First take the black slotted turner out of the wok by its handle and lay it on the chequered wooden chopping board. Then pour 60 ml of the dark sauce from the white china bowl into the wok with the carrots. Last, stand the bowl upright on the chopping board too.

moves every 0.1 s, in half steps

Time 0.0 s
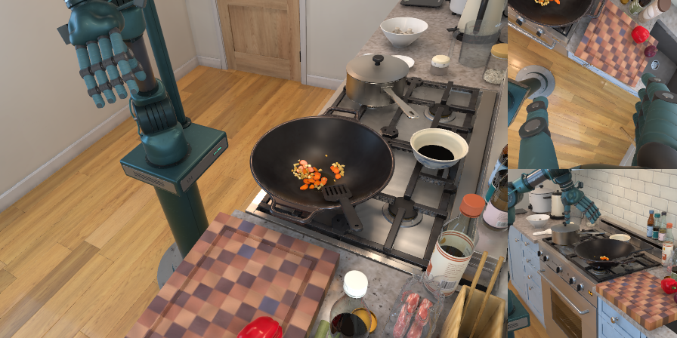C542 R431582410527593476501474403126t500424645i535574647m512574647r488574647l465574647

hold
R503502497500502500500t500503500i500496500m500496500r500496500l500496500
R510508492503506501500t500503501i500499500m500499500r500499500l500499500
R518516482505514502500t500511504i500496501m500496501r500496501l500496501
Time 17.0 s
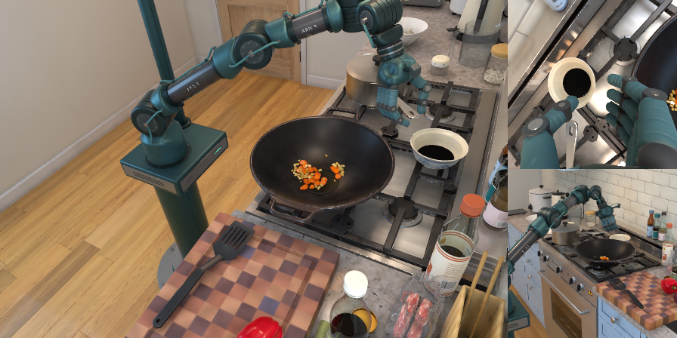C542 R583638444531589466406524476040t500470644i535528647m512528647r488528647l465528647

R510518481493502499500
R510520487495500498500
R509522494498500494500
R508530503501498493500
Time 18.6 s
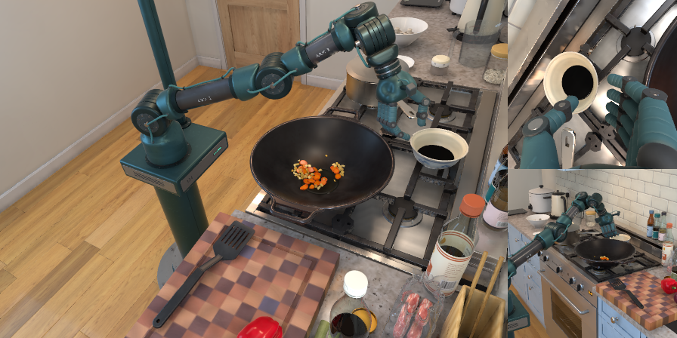C542 R585649445538587468408531476040t500470644i535528647m512528647r488528647l465528647

R506494498504498494500
R509488494505496502500
R508484493504496509500
R509486494503498514500
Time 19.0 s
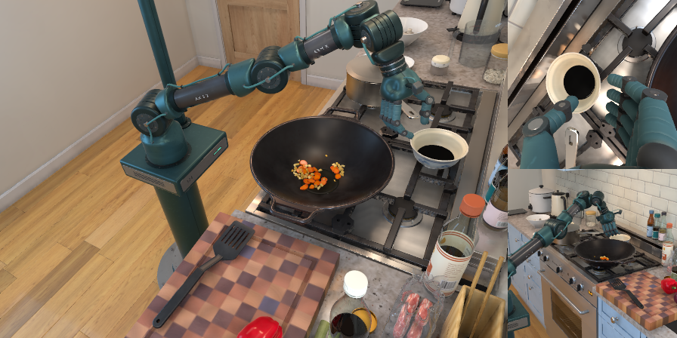C542 R586647445535589471407528475040t500470644i535528647m512528647r488528647l465528647

R507488497503498512500
hold
R503498501
R503510503496502502500
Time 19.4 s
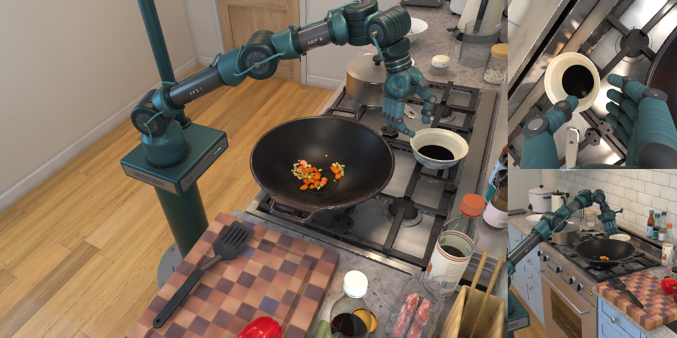C542 R587646444531591472406524475040t500470644i535528647m512528647r488528647l465528647

R498514505490502502500
R494518507486502503500
R493522505486502503500
R494522507486504503500
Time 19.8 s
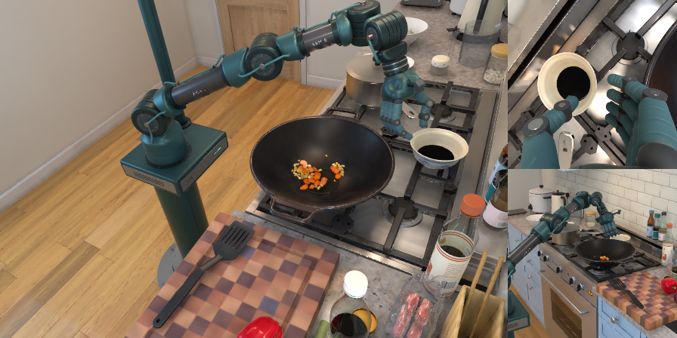C542 R586650445529589463405520475040t500470644i535528647m512528647r488528647l465528647

R493522505488504503500
R496518500497500499500
R500520496509498494500
R503516492514498492500
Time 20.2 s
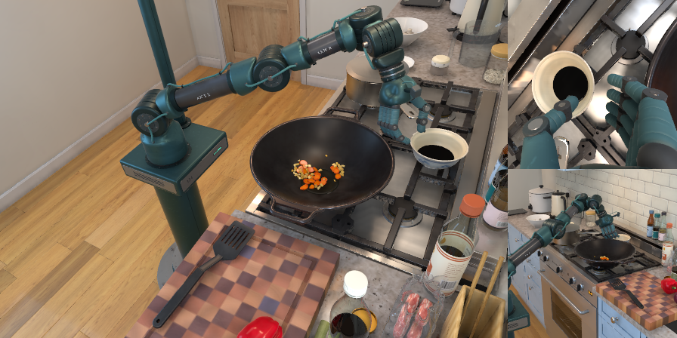C542 R585653445531588464406522475040t500470644i535528647m512528647r488528647l465528647

R504516494516498491500
R503510497510498494500
hold
hold
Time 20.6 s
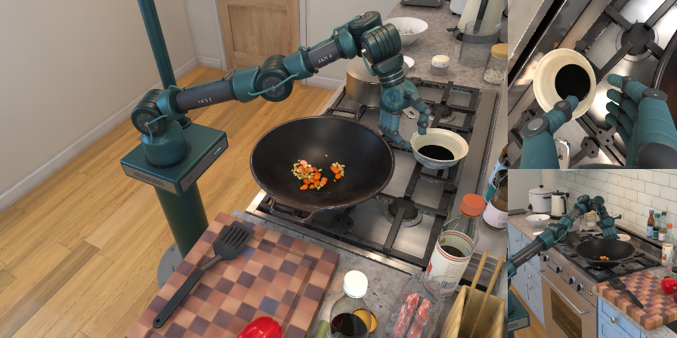C542 R586655445534589470407527475040t500470644i535528647m512528647r488528647l465528647

hold
R495486504
R490468508501500502500
R479444517503500503500
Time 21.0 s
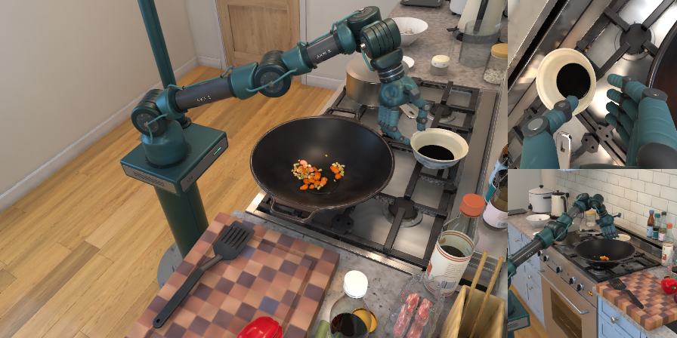C542 R585651446533589470407526475040t500470644i535528647m512528647r488528647l465528647

R465434525507500506500
R449438538513500512500
R434452546520500518500
R428458551523500519500
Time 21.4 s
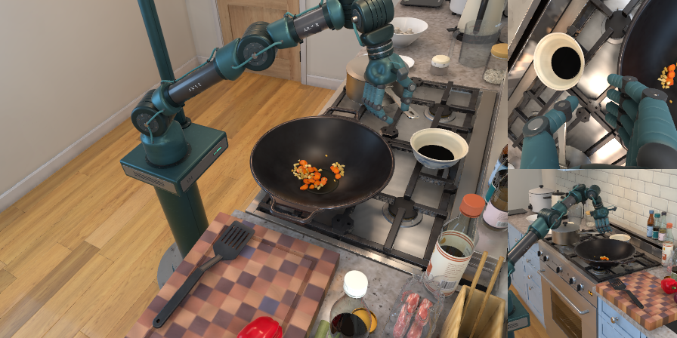C542 R573639454524595480405520478040t500470644i535528647m512528647r488528647l465528647

R426464552523500521500
R430468550522500521500
R434472544521500520500
R447478534517500515500
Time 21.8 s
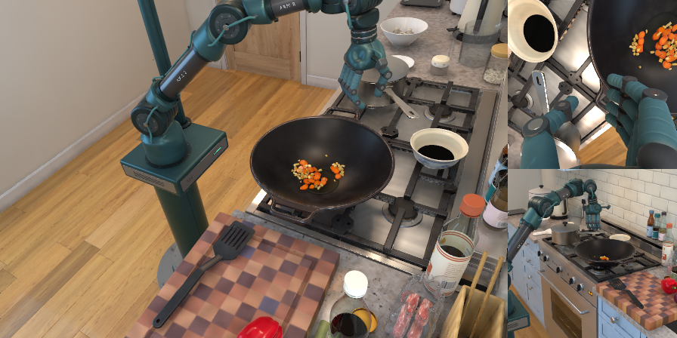C542 R559633464511599493402509480040t500470644i535528647m512528647r488528647l465528647

R466486522511500511500
R485492510507500506500
hold
hold
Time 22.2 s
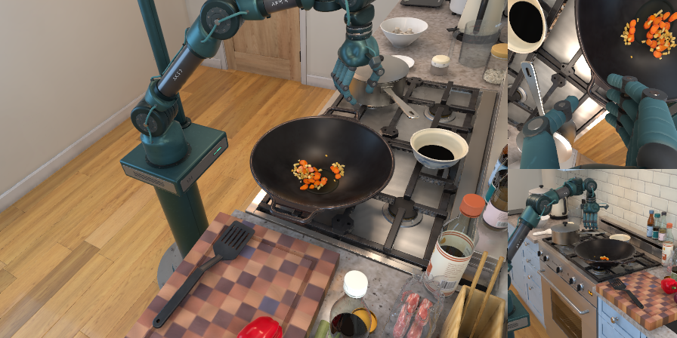C542 R555632466507600497402506481040t500470644i535528647m512528647r488528647l465528647

hold
hold
hold
hold
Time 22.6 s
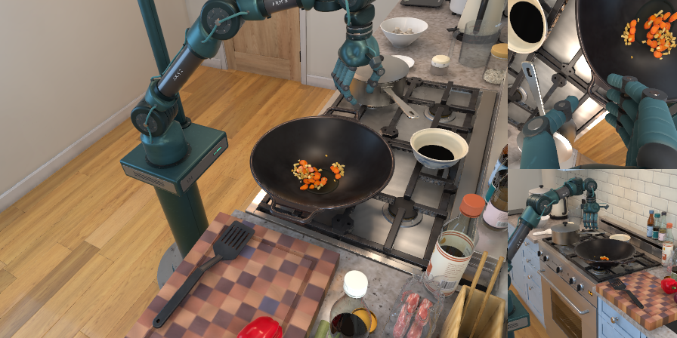C542 R555632466507600497402507481040t500470644i535528647m512528647r488528647l465528647

hold
R516510487494500496500
R531518476488500492500
R539524469485502491500
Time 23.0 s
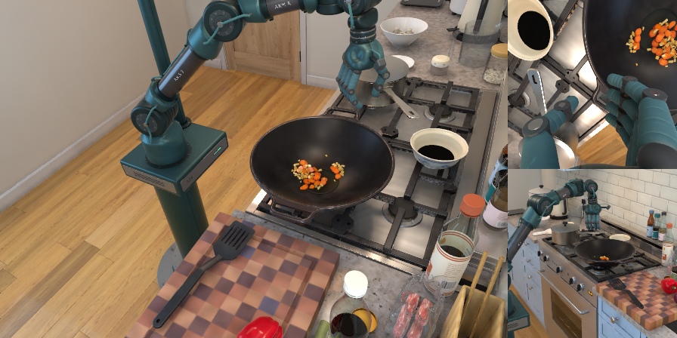C542 R560634463511599492402509480040t500470644i535528647m512528647r488528647l465528647

R537520470485502489500
R537518470485500489500
R538516472487500488500
R538518472487500488500
